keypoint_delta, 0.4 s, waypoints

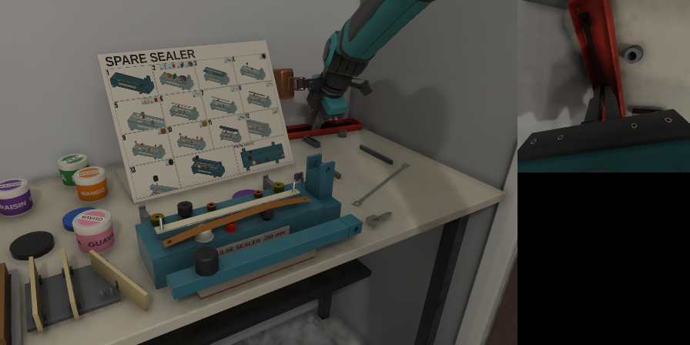R 147 354 989, -18 87 46, 31 50 -81, 7. Camera 379, 0 45 89, 100 0 0

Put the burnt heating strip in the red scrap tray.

R499502500496493512505508487
